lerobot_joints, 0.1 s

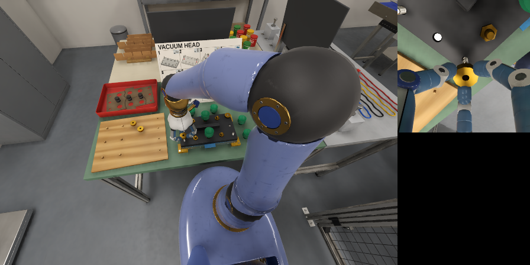R joints -7 3 22 126 -2 52 -161, 351 157 95, 0 0 -100, -98 -19 0, 23, tips 0 -18 146, 19 10 146, -16 11 146. Torso joints 445. Base. Head -9 57. Camera 9 141 636, 53 -8 -84, -15 -99 0
{"j1.pos": -7.1, "j2.pos": 3.3, "j3.pos": 22.0, "j4.pos": 125.5, "j5.pos": -1.8, "j6.pos": 51.5, "j7.pos": -161.0, "grip.pos": 16, "thumb_x.pos": 0.0, "thumb_y.pos": -17.9, "thumb_z.pos": 146.1, "index_x.pos": 18.7, "index_y.pos": 10.2, "index_z.pos": 146.1, "middle_x.pos": -16.5, "middle_y.pos": 10.6, "middle_z.pos": 145.7, "t1.pos": 445.0, "forward.pos": 0.0, "left.pos": 0.0, "turn_left.pos": 0.0, "pan.pos": -8.6, "tilt.pos": 57.4}

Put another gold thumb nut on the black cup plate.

{"j1.pos": -7.3, "j2.pos": 4.6, "j3.pos": 22.2, "j4.pos": 127.0, "j5.pos": -2.9, "j6.pos": 48.4, "j7.pos": -162.2, "grip.pos": 6, "thumb_x.pos": 1.0, "thumb_y.pos": -7.8, "thumb_z.pos": 142.1, "index_x.pos": 1.7, "index_y.pos": 0.2, "index_z.pos": 137.1, "middle_x.pos": -2.5, "middle_y.pos": 4.6, "middle_z.pos": 139.7, "t1.pos": 445.1, "forward.pos": 0.0, "left.pos": -0.1, "turn_left.pos": 0.0, "pan.pos": -8.5, "tilt.pos": 57.2}
